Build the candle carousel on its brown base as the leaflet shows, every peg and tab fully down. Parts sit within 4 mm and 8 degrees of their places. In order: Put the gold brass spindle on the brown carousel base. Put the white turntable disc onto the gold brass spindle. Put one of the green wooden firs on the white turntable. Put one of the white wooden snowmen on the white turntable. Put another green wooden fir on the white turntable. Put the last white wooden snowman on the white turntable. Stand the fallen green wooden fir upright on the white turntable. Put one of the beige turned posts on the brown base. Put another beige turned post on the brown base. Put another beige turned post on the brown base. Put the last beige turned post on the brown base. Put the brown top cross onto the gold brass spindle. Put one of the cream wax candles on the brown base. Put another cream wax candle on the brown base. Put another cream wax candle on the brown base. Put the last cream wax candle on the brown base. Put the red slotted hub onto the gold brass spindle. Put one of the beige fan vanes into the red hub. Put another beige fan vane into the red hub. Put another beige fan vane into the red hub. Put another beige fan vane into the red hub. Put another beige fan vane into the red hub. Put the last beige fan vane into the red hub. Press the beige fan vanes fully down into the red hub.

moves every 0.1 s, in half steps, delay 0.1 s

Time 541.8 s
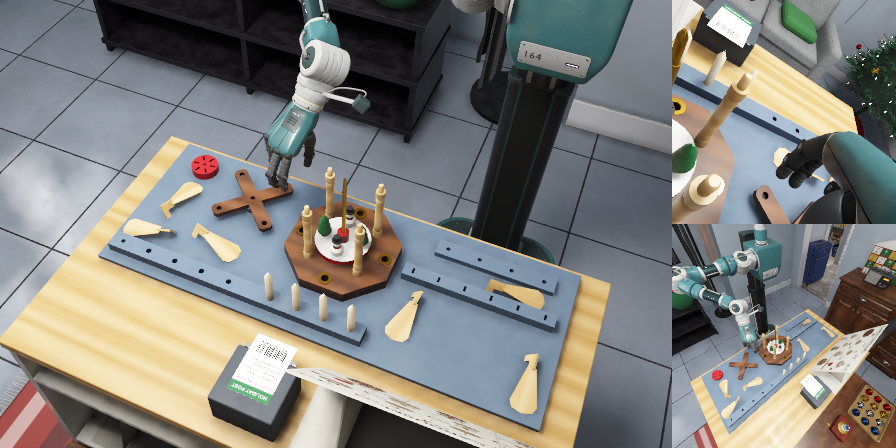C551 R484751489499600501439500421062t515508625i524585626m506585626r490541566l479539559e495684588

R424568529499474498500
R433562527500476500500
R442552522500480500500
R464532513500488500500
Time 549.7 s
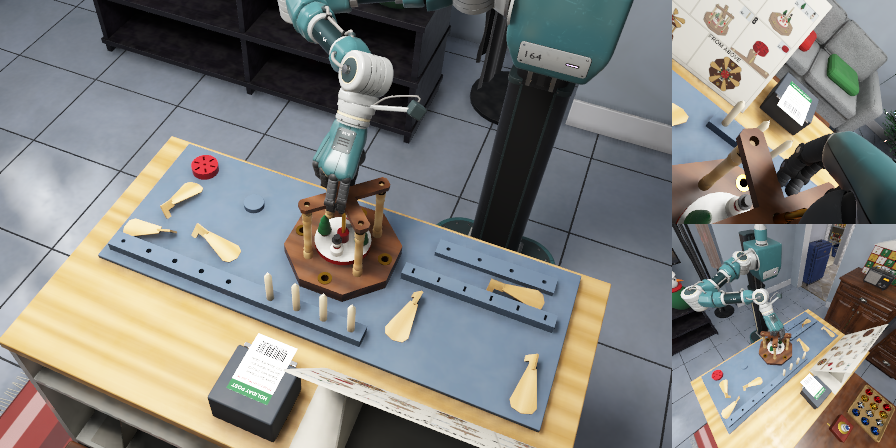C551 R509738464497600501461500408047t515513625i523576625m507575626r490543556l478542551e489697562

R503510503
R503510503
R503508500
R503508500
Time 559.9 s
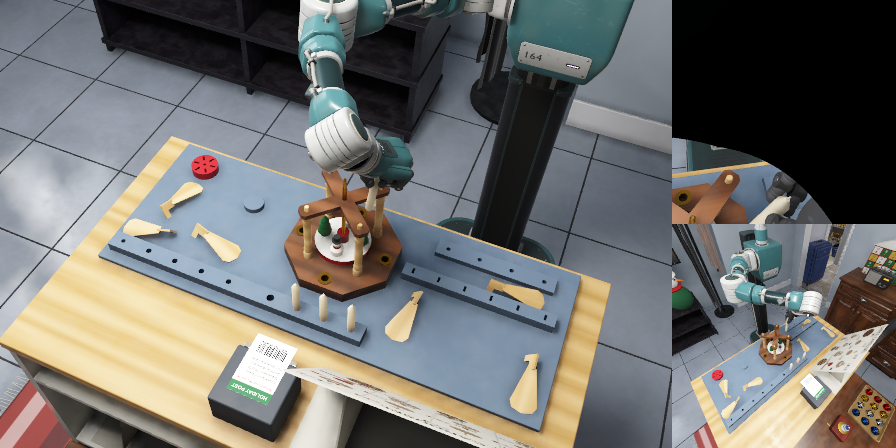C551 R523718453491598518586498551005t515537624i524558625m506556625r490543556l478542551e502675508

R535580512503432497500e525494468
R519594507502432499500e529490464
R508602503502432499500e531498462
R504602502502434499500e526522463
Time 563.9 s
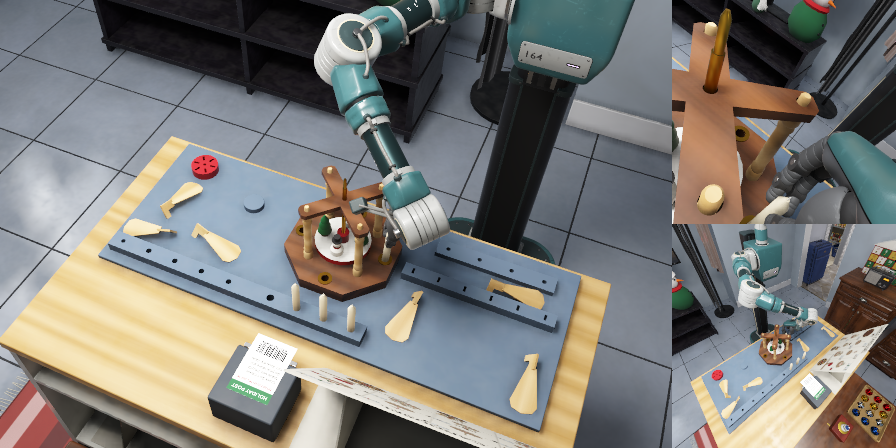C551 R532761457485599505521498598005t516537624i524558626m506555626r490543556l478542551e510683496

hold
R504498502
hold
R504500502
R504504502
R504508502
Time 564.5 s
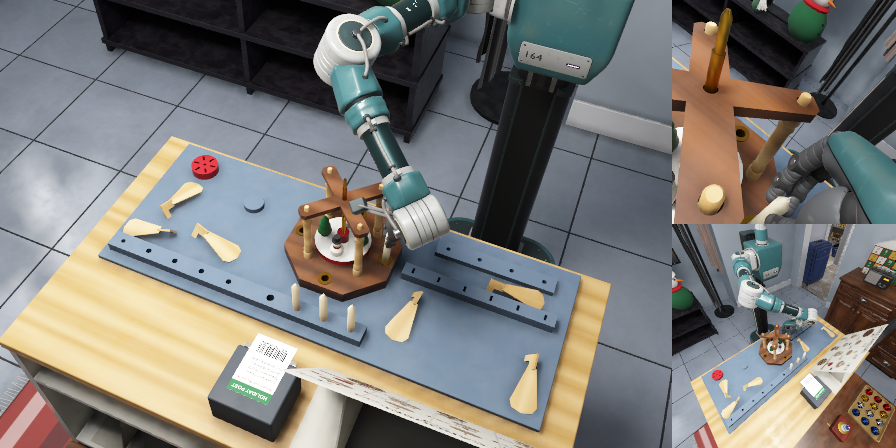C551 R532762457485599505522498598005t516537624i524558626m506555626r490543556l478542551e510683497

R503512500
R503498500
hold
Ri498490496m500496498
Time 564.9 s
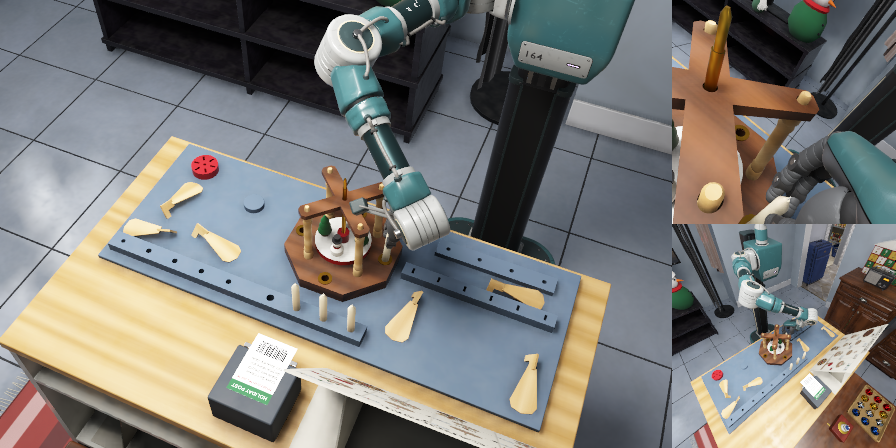C551 R532762457485599505521498598004t516537624i524558626m506555625r490543556l478542551e510684496

hold
hold
hold
Rt500507498i498495498m500498499
Rt500501500i499500500m500499500
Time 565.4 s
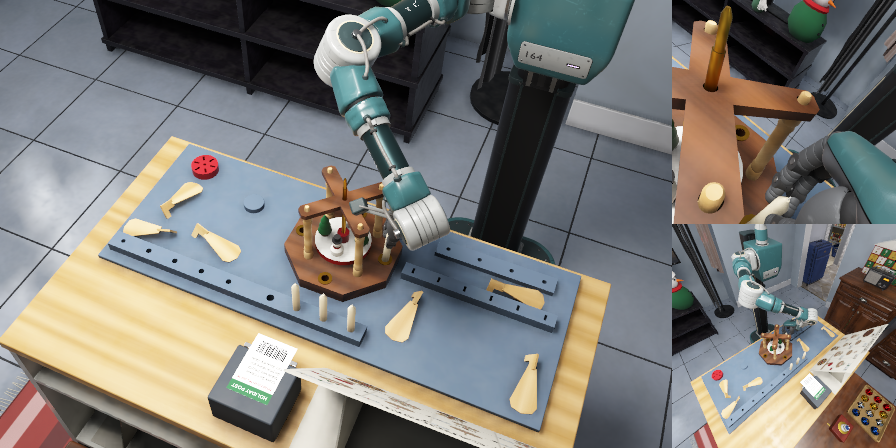C551 R532762457485599505521498598004t515537624i525558625m506555625r490543556l478542551e510684497

Rt500499500i500501500m500501500
Rt500498500i500501500m500502500
Rt500498500i500502500m500503500
Rt500497500i500502500m500504500
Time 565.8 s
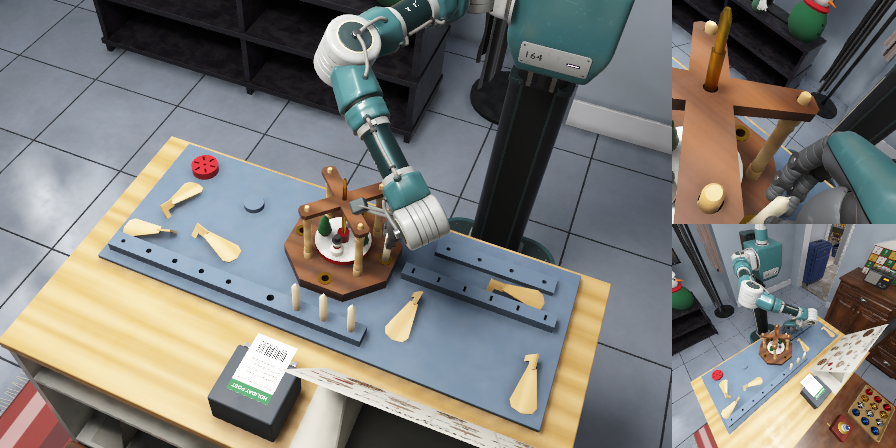C551 R532762457485599505522498598008t515535625i525560626m506556625r490543556l478542551e510684497

Rt500492500i500508500m500510500r500499504l500498503
Ri500506500m500509500
Ri499504500r500498507l501498506
Rl500500504
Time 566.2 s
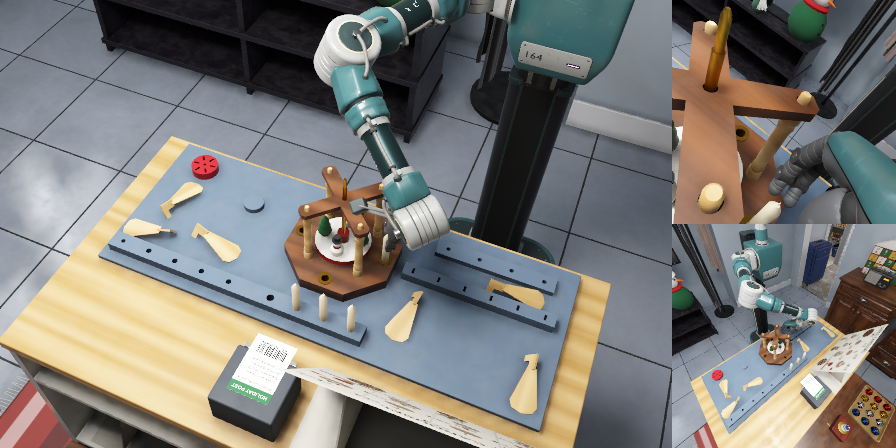C551 R532762457485599505522498598024t515528625i525567626m506566625r490542559l478540553e510684497

Rr500500504l500500502
Rr500500502l500500502
R506488500r500500502
R511468498
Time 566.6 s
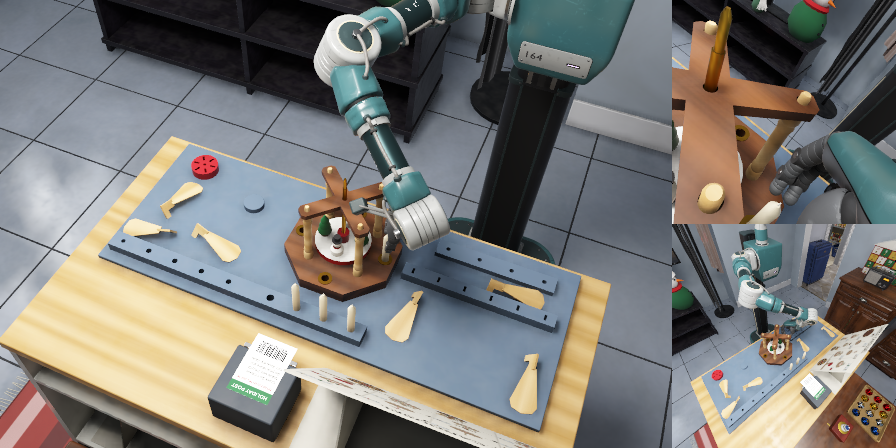C551 R532761457485599505522498598025t515526625i524567626m506567625r490541564l478540557e510684497

R513452491500504500500r500500502l501500501
R511450485500514500500
R498456473501530502500l500500501
R480466459500548503500l500499501e514494485
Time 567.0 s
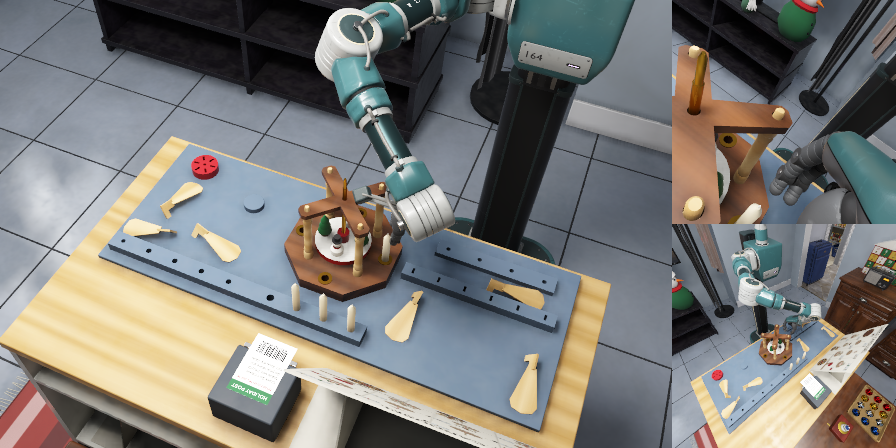C551 R534752454485599506528498596025t515526625i524567626m506567625r490541566l479540559e510680496

R471474448500560503500e518502481
R468474445498566501500e518510479
R468476445498568501500e521514476
R467474447500568503500
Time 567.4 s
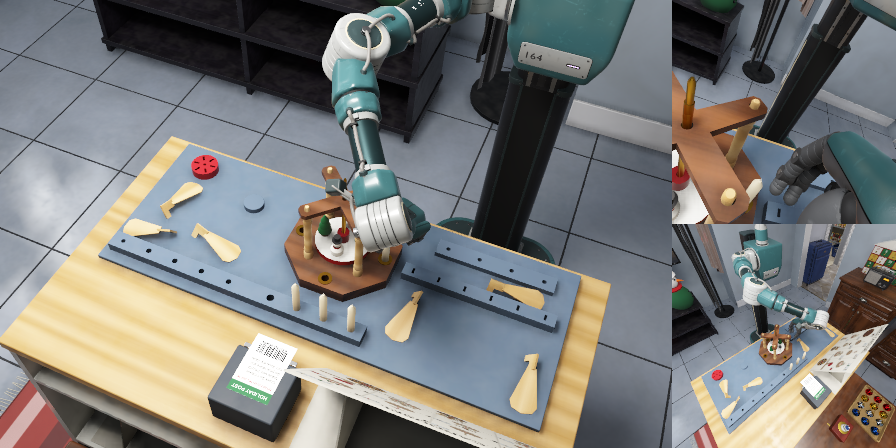C551 R527747443488598514567497575025t515526625i524567626m506567625r490541566l479539559e513681493

R464478449500568503500
R462482456500568503500
R459488462500568503500
R454494469498568501500
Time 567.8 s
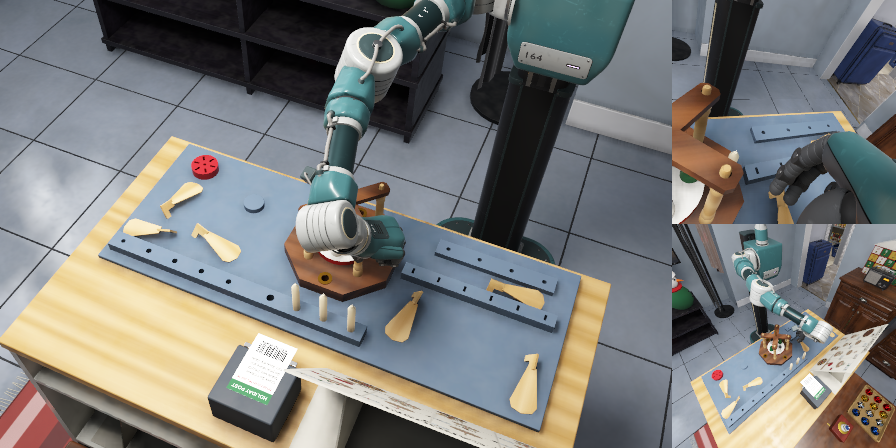C551 R518742432495598520594498533025t515526625i524567626m506567625r490541566l479539559e518684488

R452502476498568501500
R451506484501568502500
R450512491501566502500
R444518496501566502500e473514521
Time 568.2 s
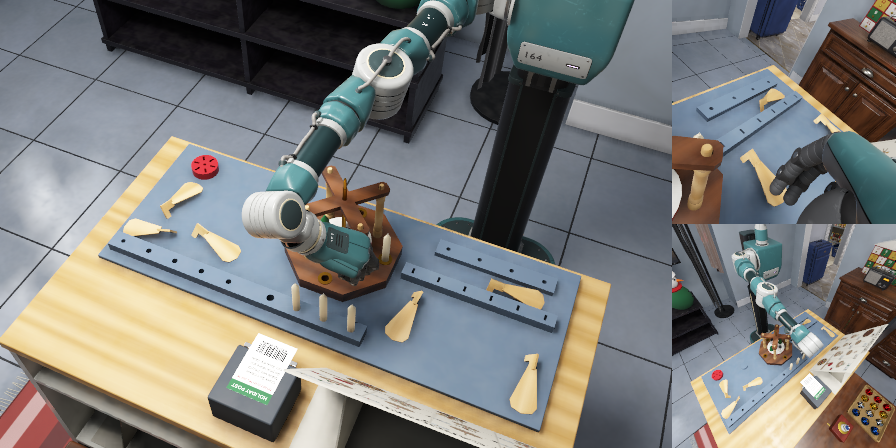C551 R507743427505598521599498484025t515526625i524567626m506567625r490541566l479539559e524689484

R435524501501568502500e445508543
R432528507501568502500e428508563
R434530507501568502500
R436526506498568501500
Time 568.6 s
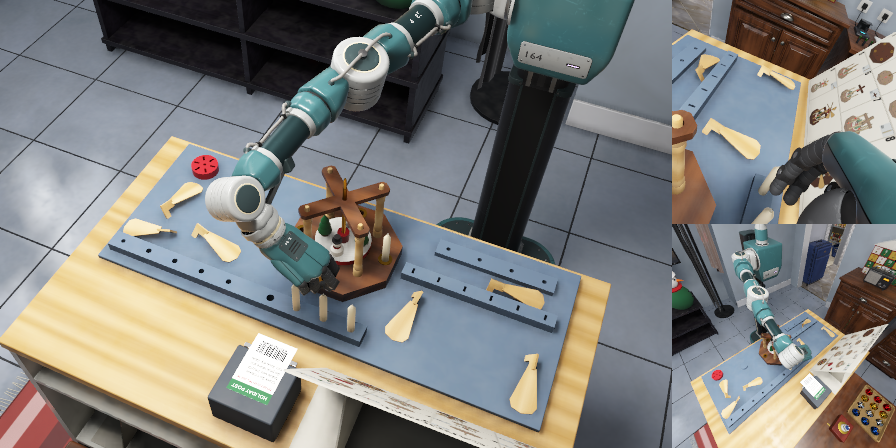C551 R493749426515597518579499439025t515526625i524567626m506567625r490541566l479539559e514691492

R441524506498564501500
R451520505498554501500
R470514505498536501500
R490506504500516500500
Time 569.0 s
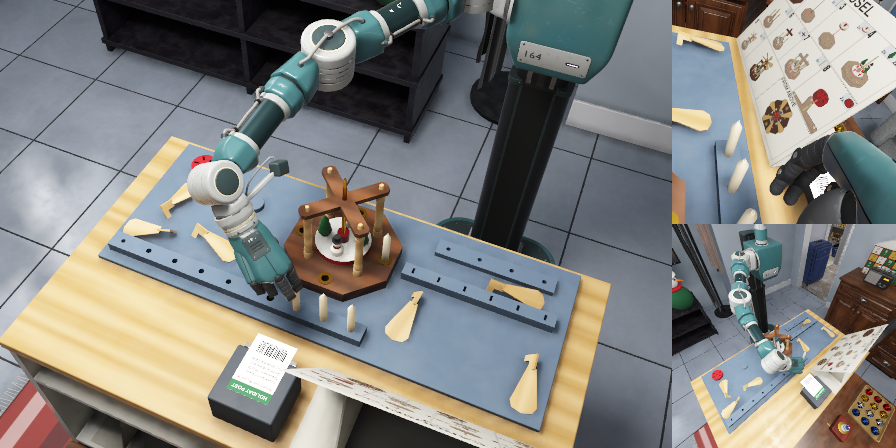C551 R481754426521597511547500411025t515526625i524567626m506567625r490541566l479539559e502693507

hold
hold
R504498502498500501500
hold
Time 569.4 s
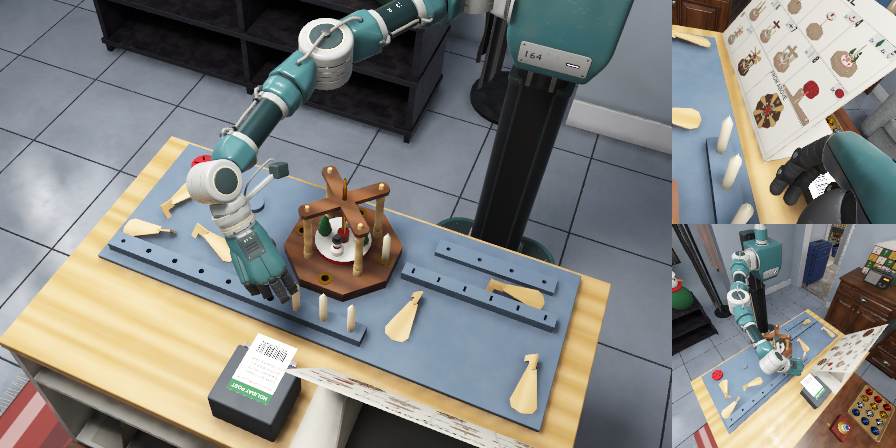C551 R480754426522597511543500410025t515526625i524567626m506567625r490541566l479539559e501693508

hold
R516516510500500503500
R529534515e483504529
R531546518
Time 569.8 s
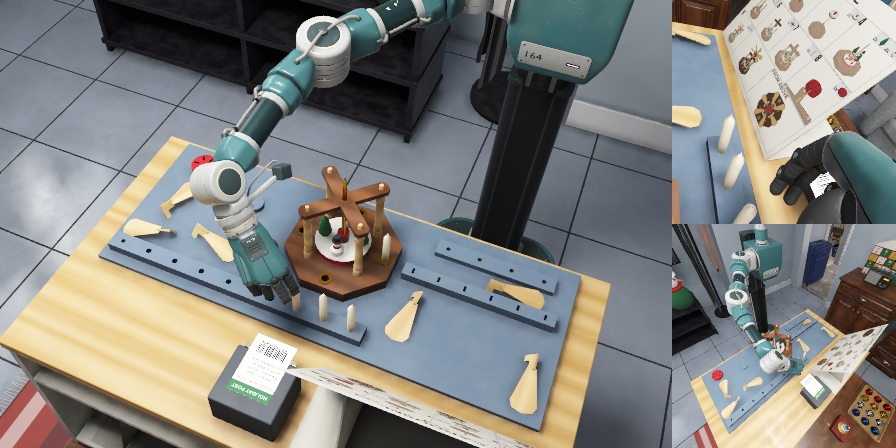C551 R482757427521597510543500410025t515526625i524567626m506567625r490541566l479539559e500693510

R526542512
R517528507
R508510503
hold
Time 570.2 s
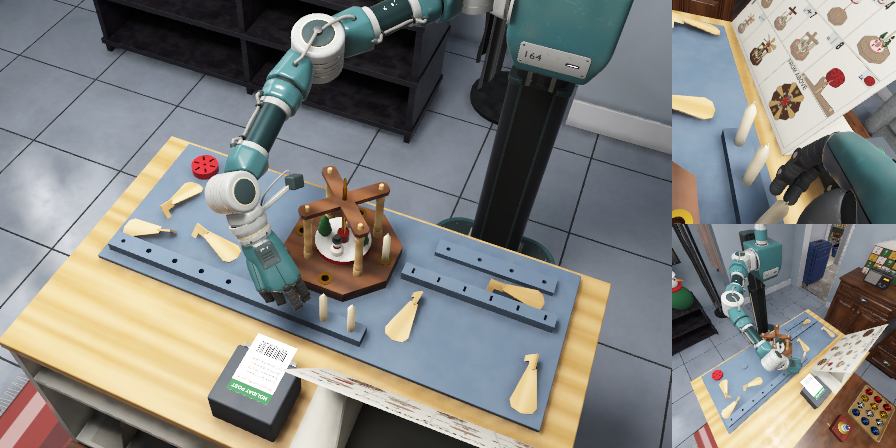C551 R486764429521597510543500410025t515526625i524567626m506567625r490541566l479539559e498695515

hold
Rt500504500i500496500m500497500
Rt500506500i500494500m500495500
Rt500506500i500494500m500495500
Rt500506500i500494500m500495500
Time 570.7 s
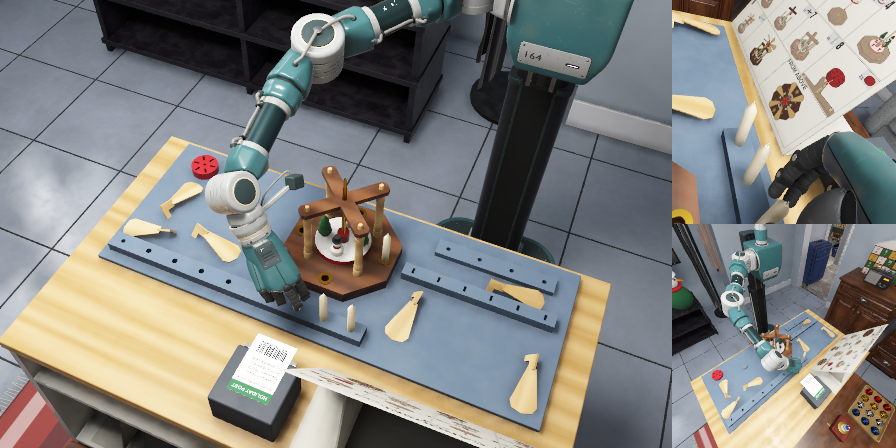C551 R486764429521597510543500410018t515530625i524563626m506563626r490541566l479539559e498696515

Rt500505500i500494500m500495500
Rt500505500i500494500m500495500
Rt500506500i500493500m500494500
Rt500504499i500497499m500498499
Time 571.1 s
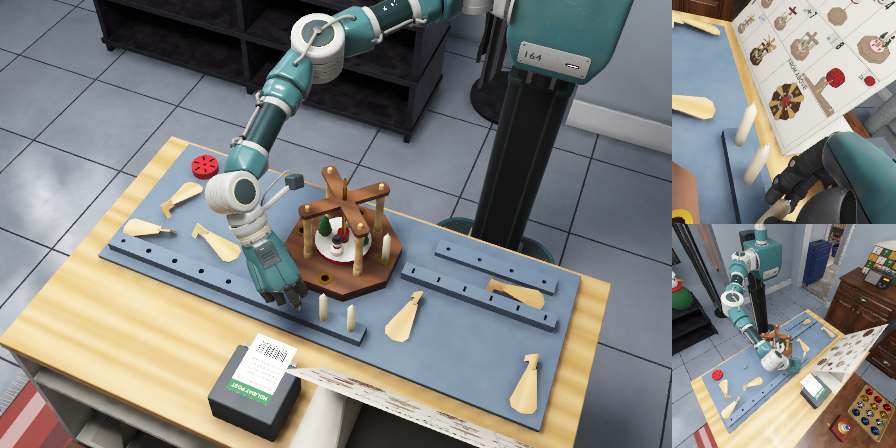C551 R486764429521597510543500410008t515535625i524557626m506558626r490541566l479539559e498696515

Rt500510497i499496498m500497498r500500498l500501499
Rt501516494i498495497m500495496r500500497l501500497
R504496502t501516494i498493497m500493496
R503478503t502516494i498491497m500491496r500500497l501501497
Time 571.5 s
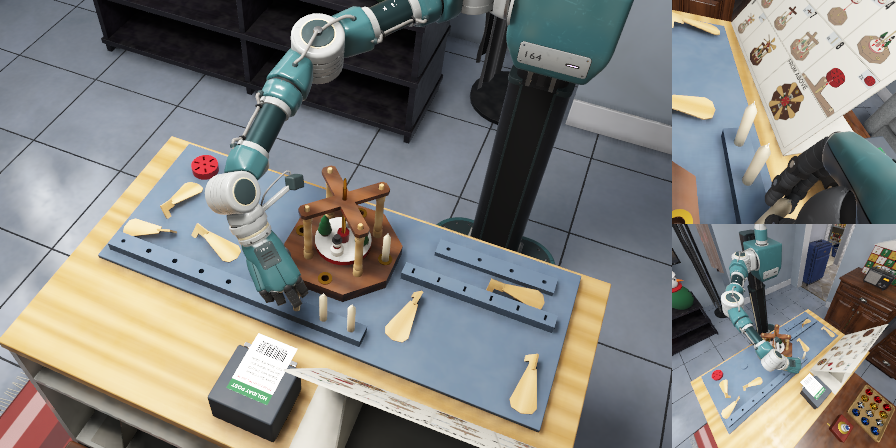C551 R486764429521597510543500410005t515537625i524556626m506559625r490541564l479539558e498696515

R504458505498498501500t502515495r500500497l501500497
R511452509498486501500
R519460518500472500500r500500497l500500498
R528474526499456498500
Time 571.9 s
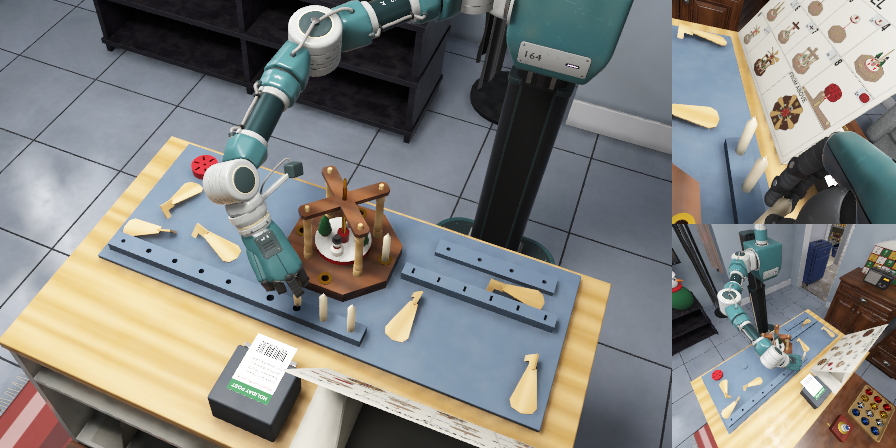C551 R487756430520597511549500413005t515537625i524555626m507558625r491540561l480539554e496693517

R536486535497442500500r499500497l500501498e510496478
R539490538497436500500
R540488539497436500500
R540490539497436500500r500501498l500501499
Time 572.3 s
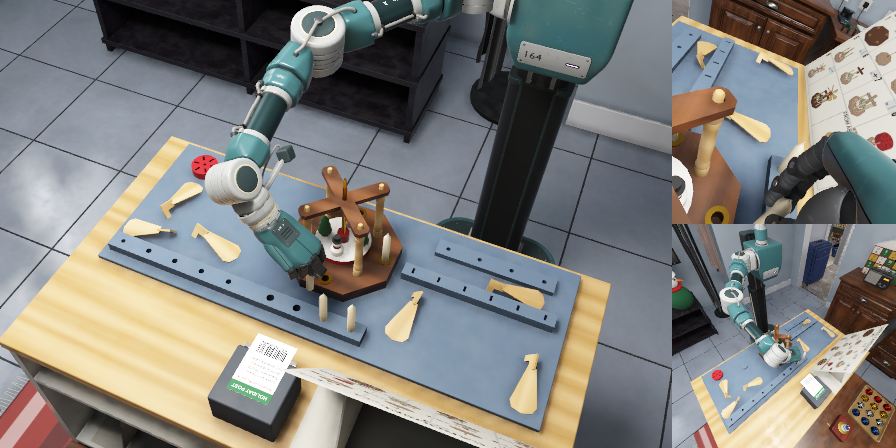C551 R493753437514598515580498440005t515537625i524555626m507558625r490540558l479540552e498691514

R536492538499438498500
R529506527499452498500
R521518518499470498500
R512516511500486500500r500502499l500501499
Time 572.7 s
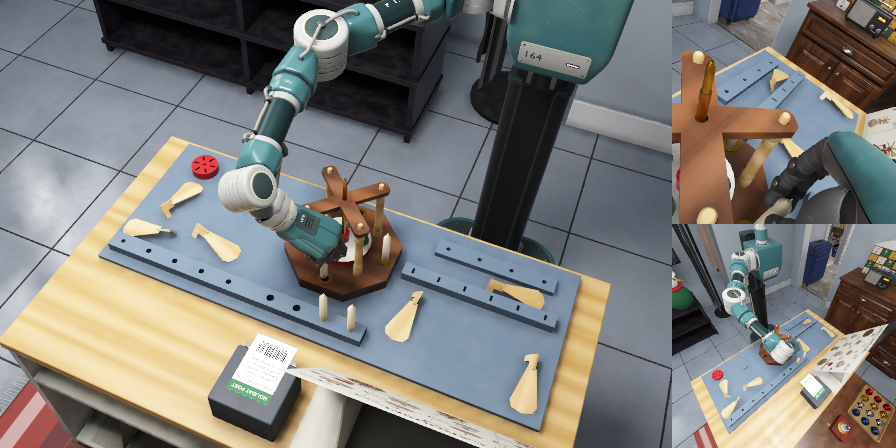C551 R499754443508598517597496474005t515537625i524555626m507558625r490541557l478541551e499691512

hold
hold
hold
R503500503
R501502504
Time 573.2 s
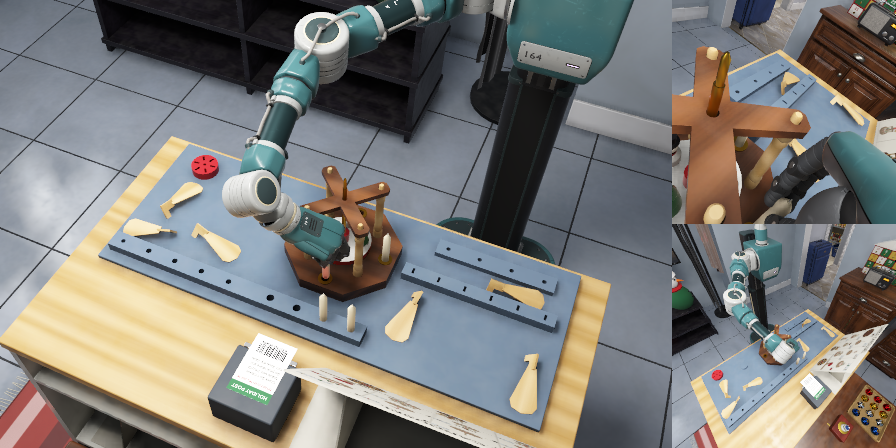C551 R500755444508598517597496478005t515537625i524555626m507558625r490543556l478542551e499692511

R500504506
R500504506
hold
R504502502t503516494m499491496
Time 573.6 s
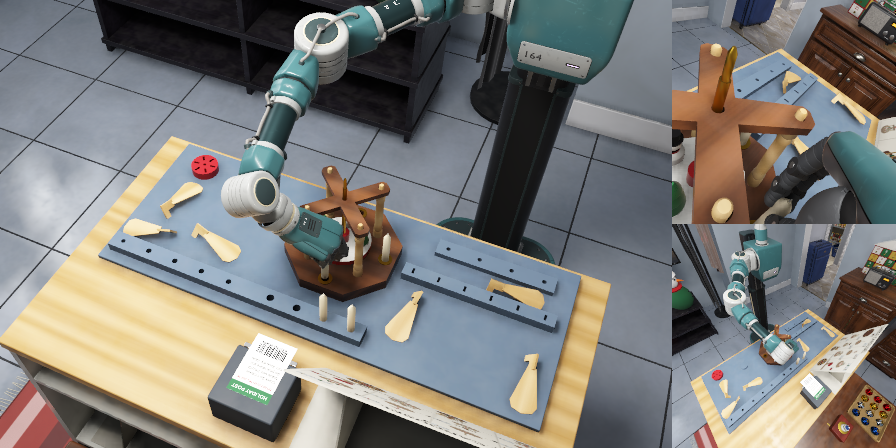C551 R499756445508598517597496478005t515537625i524555626m507558625r490543556l478542551e499693512

R506504500
R506504500
R503502500
R504502502
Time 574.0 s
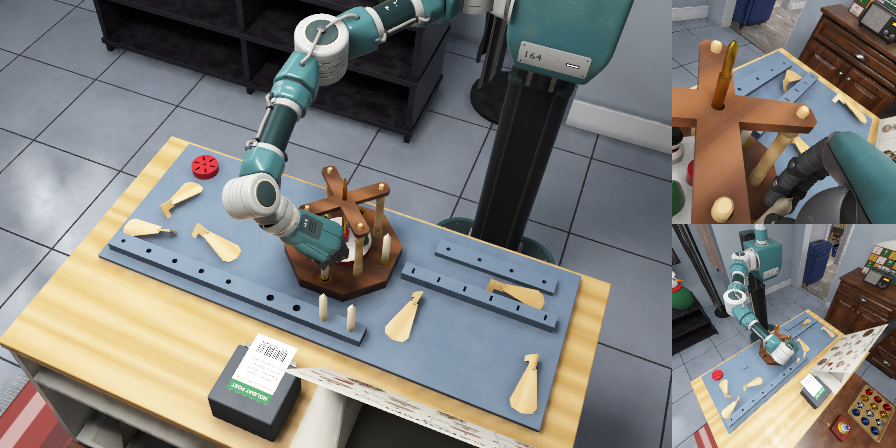C551 R500757445508598517597496478004t516537624i524555626m506558625r490543556l478542551e499693512

R504504502
R504504502
R503506500501500502500
R506508500503500503500
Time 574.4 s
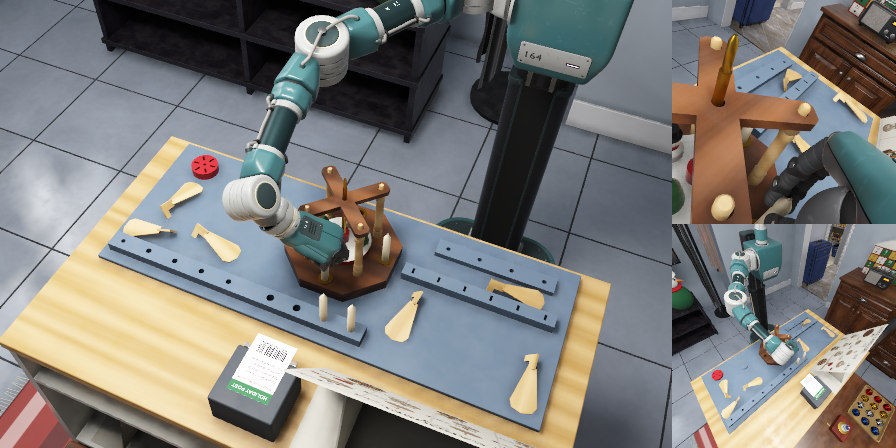C551 R500758445508598517597496478004t516537624i524555626m506558625r490543556l478542551e499694511

R507510499504498505500e511498485
R506508500
R504506499
R503508503
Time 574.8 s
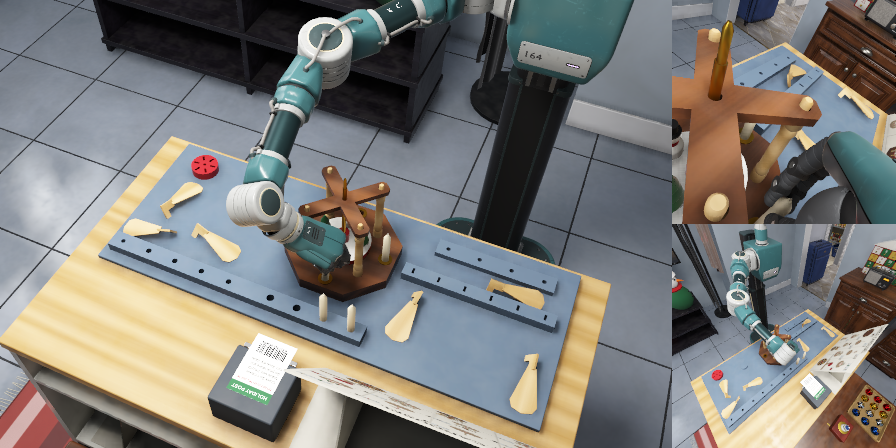C551 R500761444506598519598499479004t516537624i524555626m506558625r490543556l478542551e501694509

R503510503
R503510503
R504508502
R504508502
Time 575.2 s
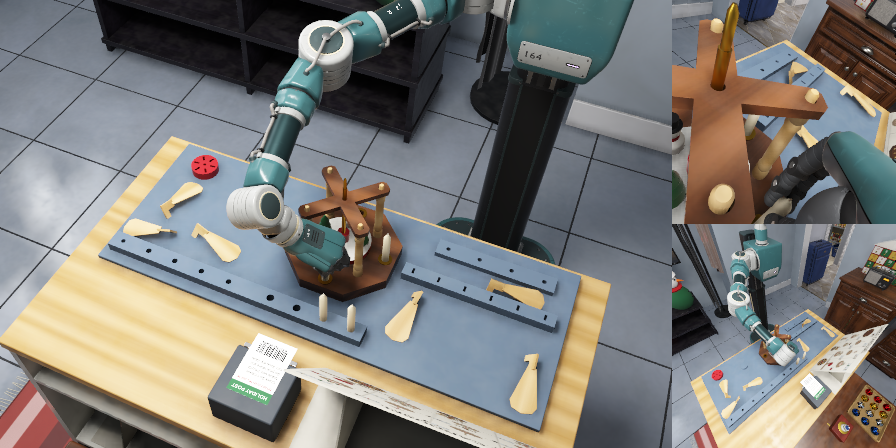C551 R500763444506598519598499479004t516537624i524555626m506558625r490543556l478542551e501695509

R503498503
hold
Rt502515495
R504498502
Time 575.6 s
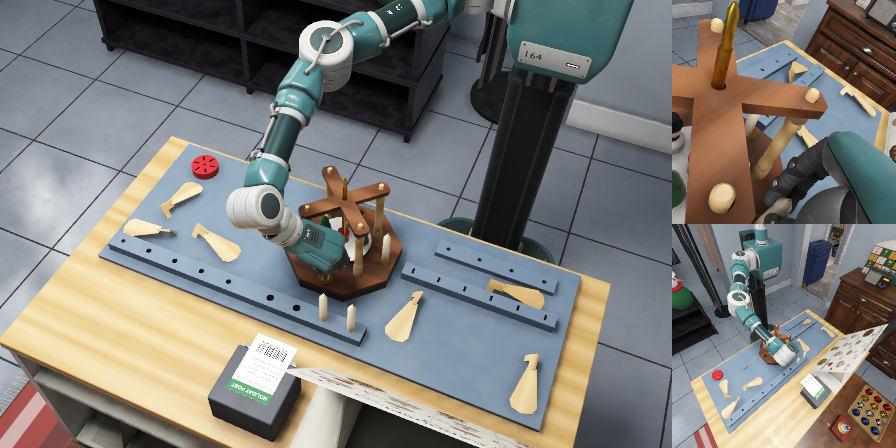C551 R500763444506598519598499479004t516537624i524555626m506558625r490543556l478542551e501695509

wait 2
Rt501509497i499495498m500495498
Rt500502500i500499500m500499500
Rt500499500i500501500m500501500
Rt500499500i500502500m500502500
Rt500498500i499502500m500502500
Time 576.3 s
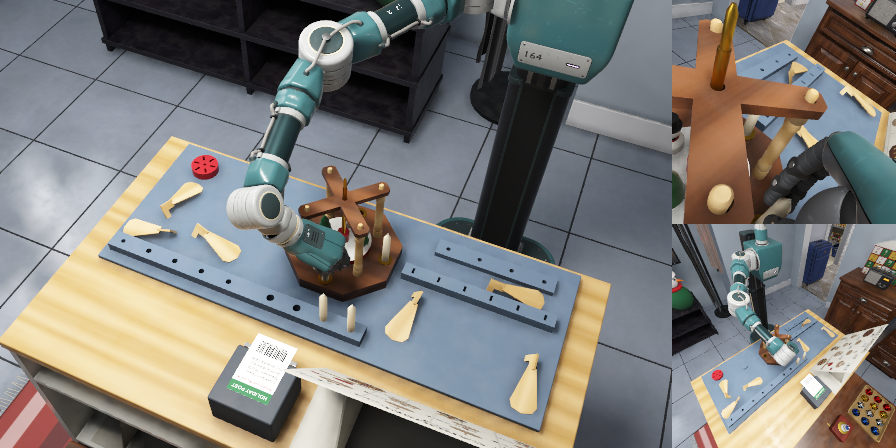C551 R500763444505598519598499479007t516536625i525556626m506559626r490543556l478542551e501695509

Rt500498500i499503500m500503500
Rt500493499i500509499m500508499r500498502l500499502
Rt499493499i500509499r500499504l500499503
Rt499494500m500504500r500497505l501498506
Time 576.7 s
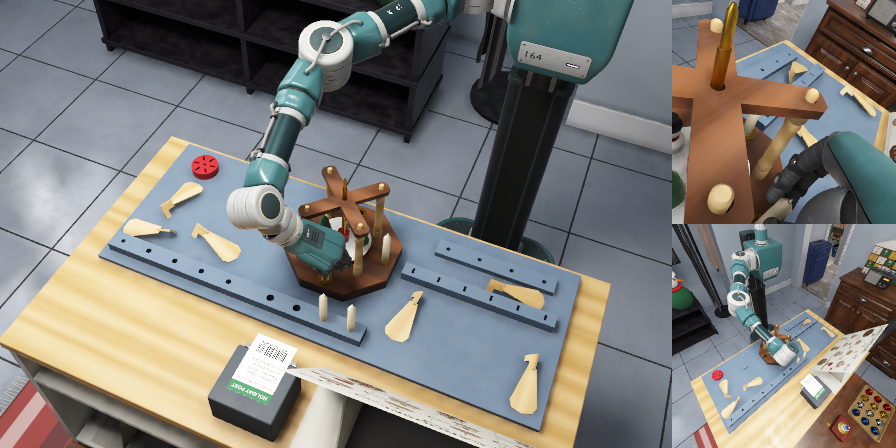C551 R500763444505598519598499479014t516533625i524560626m506563625r490543556l478542551e501695509

Rr500499506l500499504
R503492500r500500504
R500472494r500500504l500500502
R497454487500504500500
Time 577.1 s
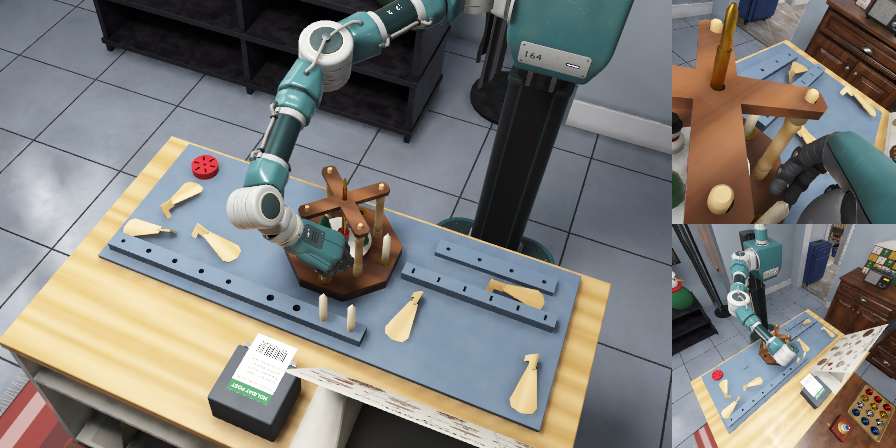C551 R500762444505598519598499479025t515527625i524567625m506567625r490540563l478540556e501695509

R495450483500510500500
R495456476500522500500r500500501l500500501
R492466464501540502500
R489476457501556502500
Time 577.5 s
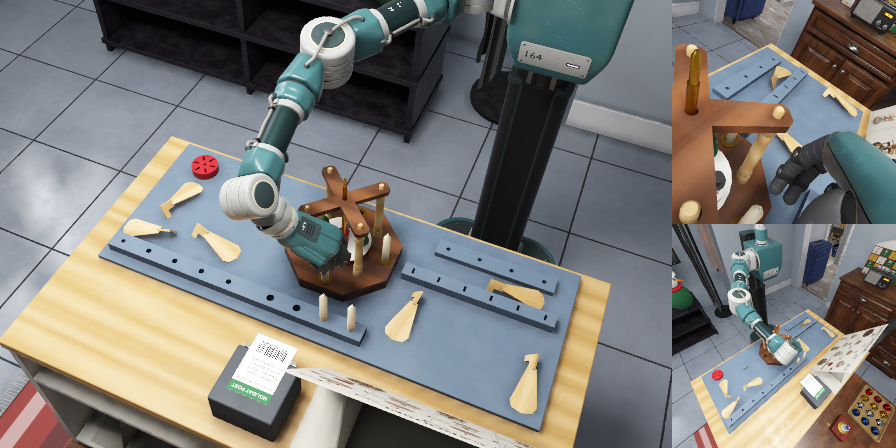C551 R499753440507598519596498471025t515527625i524567625m506567625r490540565l478540558e502692507

R488486452501564502500l501499502e497492508
R488496452500566500500e492494507
R489508451500566500500l501499501
R489516454500562500500
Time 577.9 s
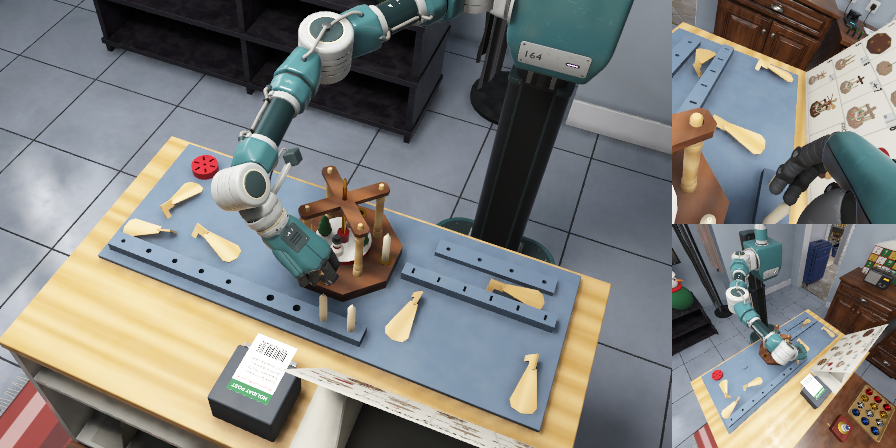C551 R496750430515598516575500433025t515527625i524567625m506567625r490540566l479539560e501690508

R491516463500552500500
R496514474500536500500
R498508489500518503500
hold
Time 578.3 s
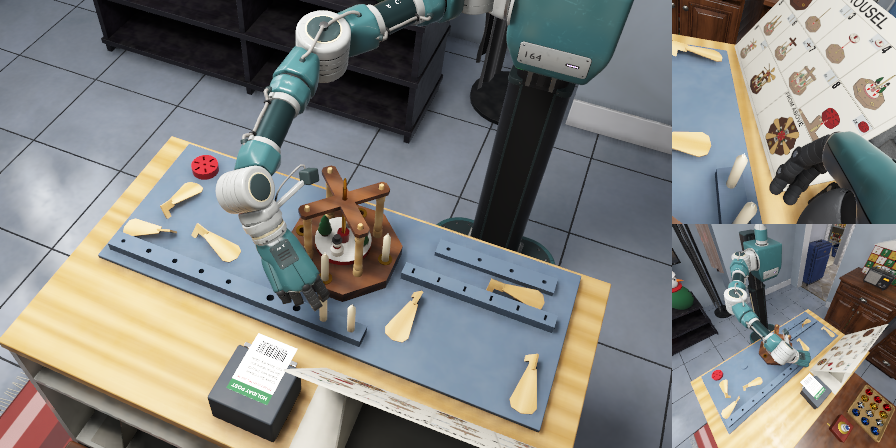C551 R493753421521597511545500411025t515527625i524567625m506567625r490540566l479539560e500691510

hold
hold
R517518507499500498500
R529536512
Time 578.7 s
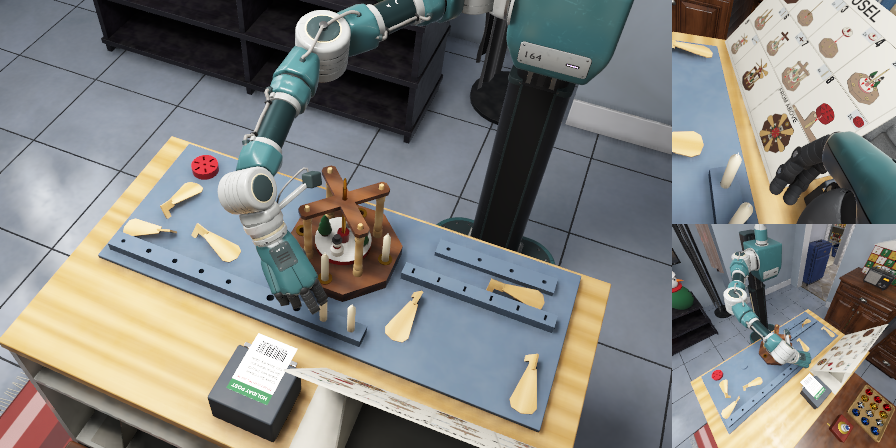C551 R493754421520597510543501410025t515527625i524567625m506567625r490540566l479539560e499691511

R530548516
R525546513e498518507
R517530507e502510496
R508510503
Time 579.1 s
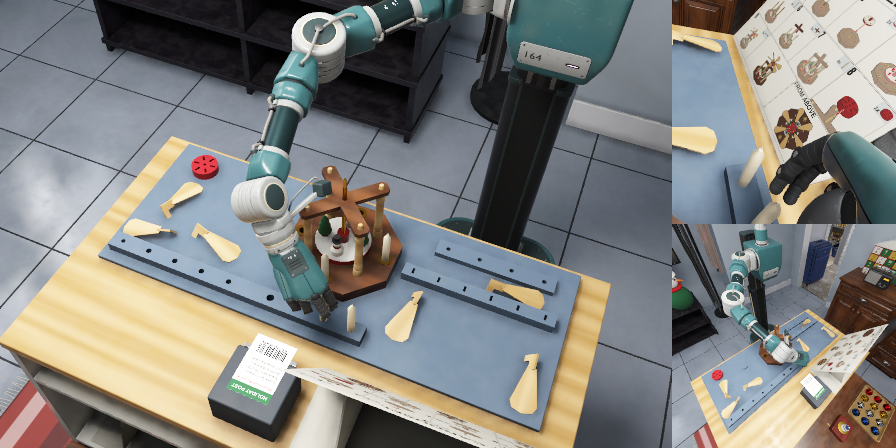C551 R498763423521597510543500410025t515527625i524567625m506567625r490540566l479539560e498694514

hold
hold
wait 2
Rt500506500i499496500m500495500
hold
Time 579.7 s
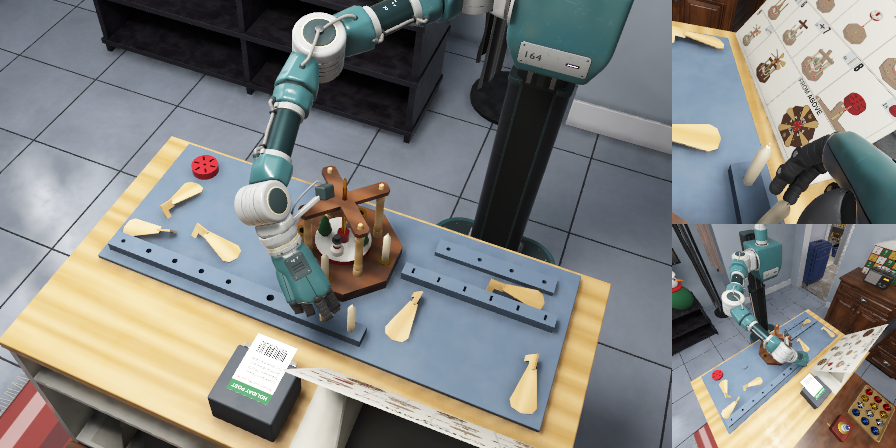C551 R499764423521597510543500410025t515527625i524567625m506567625r490540566l479539560e498694514

Rt500506500i500496500m500495500
Rt500505500i500496500m500495500
Rt500505500i500496500m500495500
Rt500505500i500496500m500494500
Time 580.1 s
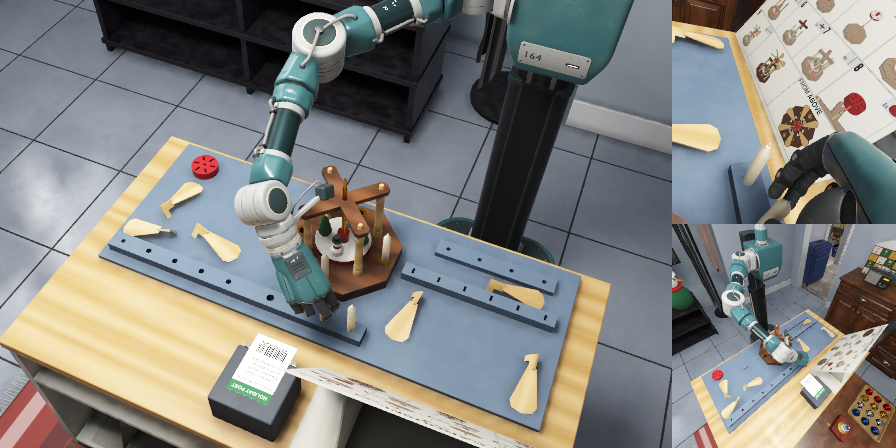C551 R499764423521597510543500410013t515533625i524563625m506561626r490540566l479539560e498694514

Rt500501499i500495500m500499499
Ri500495500m500500499
Ri500495500
Rt500506499i500500499m500497499
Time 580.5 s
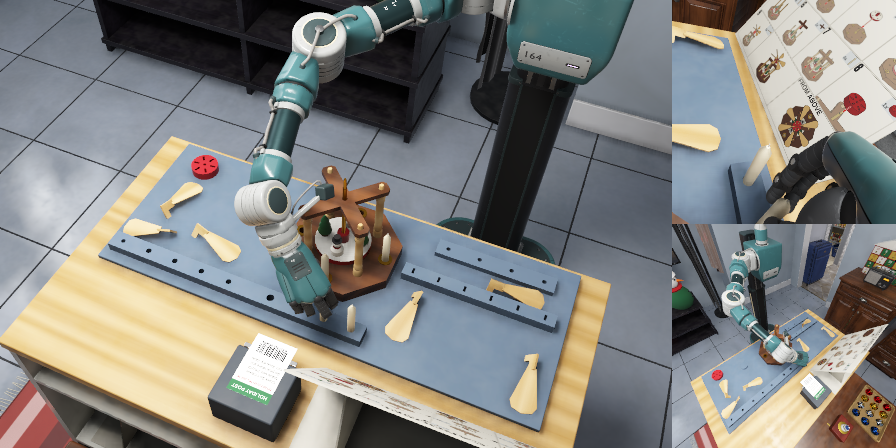C551 R499764423521597510543500410009t515534625i524558626m506559625r490540566l479539560e498694514

Rt501512497i499498498m500494498r500500498l500501498
Rt501513496i499498498r500500497l501500497
R503486500t501511497i499496499
R503464500t501510497i499495499m499494498r500500497l501500497
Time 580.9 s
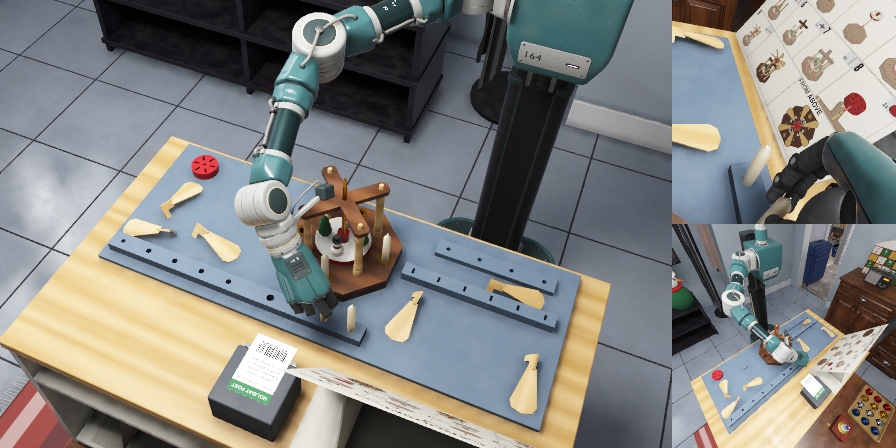C551 R499764423521597510543500410006t515537624i524558625m507558625r490540564l479539558e498694514

R498452513500504500500m499493497r500500497
R489454530498508501500i499495498l500500498
R474466555498514501500t501510497r500500497l500500498
R459474578498522501500l500500498
